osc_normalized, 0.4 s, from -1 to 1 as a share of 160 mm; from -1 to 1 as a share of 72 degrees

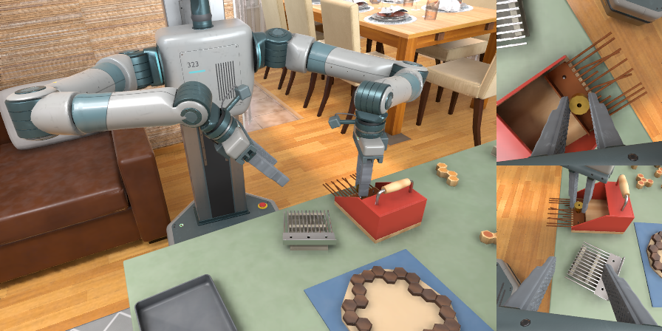R 590 47 174, 1 64 -76, 100 -1 0, 71. L 576 294 48, 0 0 -100, -94 33 0, 29. Camera 1260 -182 653, -81 20 -55, 28 96 -7

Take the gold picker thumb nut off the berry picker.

[0.000, 0.000, 0.000, 0.000, 0.000, 0.000, -0.12, 0.002, 0.001, 0.026, 0.000, 0.000, 0.417, 0.64]
